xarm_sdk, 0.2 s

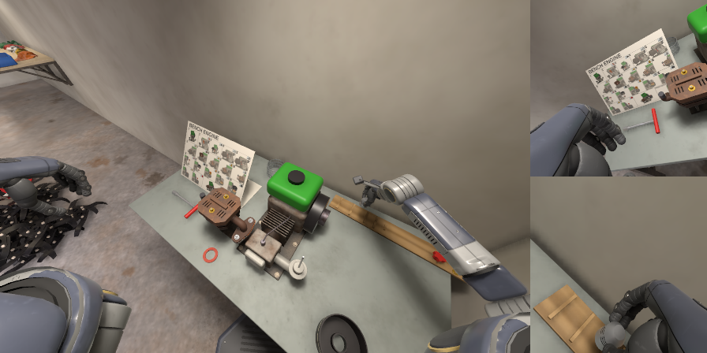R 550 -360 144, 1 0 -100, 94 -35 1, 24, tips 16 28 124, 23 67 125, 7 67 125, -10 42 56, -22 42 51. L 297 435 413, 0 -1 -100, -99 17 0, 35, tips 15 -22 124, 21 -72 126, 4 -72 125, -13 -73 121, -28 -74 110. Base. Head 5 47. Camera 112 7 722, 68 5 -73, 8 -100 0
right.set_servo_cartesian([550.0, -360.5, 144.4, 179.7, -0.3, 69.8])
right.set_gripper_position(216)
right.move_thumb(15.5, 27.8, 123.6)
right.move_index(23.5, 67.0, 125.1)
right.move_middle(6.5, 67.5, 124.8)
right.move_ring(-9.8, 41.7, 56.2)
right.move_little(-22.0, 41.7, 51.0)
left.set_servo_cartesian([296.7, 434.8, 412.7, 180.0, -0.3, -99.7])
left.set_gripper_position(312)
left.move_thumb(14.7, -21.8, 124.1)
left.move_index(21.1, -72.2, 125.6)
left.move_middle(4.3, -71.9, 125.2)
left.move_ring(-12.7, -72.9, 121.4)
left.move_little(-27.9, -74.4, 109.7)
base.move(0.0, 0.0, 0.0)
head.move(4.6, 47.0)

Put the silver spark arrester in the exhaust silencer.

right.set_servo_cartesian([538.6, -339.0, 180.7, 180.0, -0.1, 69.8])
right.set_gripper_position(87)
right.move_thumb(16.5, 39.7, 120.6)
right.move_index(22.8, 61.3, 123.6)
right.move_middle(6.4, 62.0, 122.8)
right.move_ring(-9.8, 42.2, 55.8)
right.move_little(-21.6, 41.7, 50.9)
left.set_servo_cartesian([296.7, 434.9, 412.7, 180.0, -0.3, -99.7])
left.move_thumb(15.0, -21.4, 124.9)
left.move_index(21.0, -72.1, 125.7)
left.move_middle(4.3, -71.5, 125.4)
left.move_ring(-12.7, -73.0, 121.3)
left.move_little(-28.5, -73.7, 109.5)
